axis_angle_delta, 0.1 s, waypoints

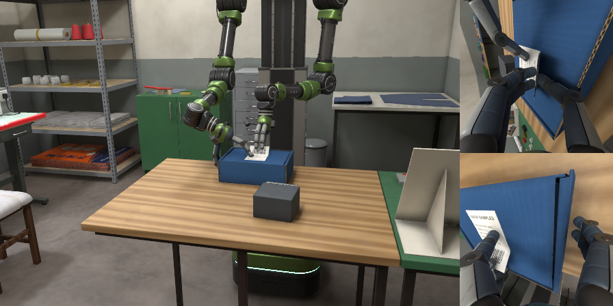R 572 -110 867, 2 42 -91, -3 -91 -42, 119, tips 0 -70 144, 12 66 146, -12 66 147. L 513 -21 908, 80 -3 -60, -60 3 -80, 0, tips 0 7 145, 12 -8 146, -12 -8 147. Base. Camera 1974 222 1344, -93 -23 -30, -23 97 -2

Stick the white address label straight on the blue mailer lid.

right position: -0.1 0.1 -0.3; rotation: -1.00 0.04 0.01 1.6; gripper: 10.4; thumb: 0.0 0.5 0.1; index: 0.0 0.1 0.0
left position: 0.4 0.0 0.3; rotation: 0.09 1.00 0.00 4.1; gripper: 0.4; thumb: 0.0 0.4 0.0; index: 0.0 -0.4 0.0; middle: 0.0 -0.4 0.0
base: 0.0 0.0 0.0
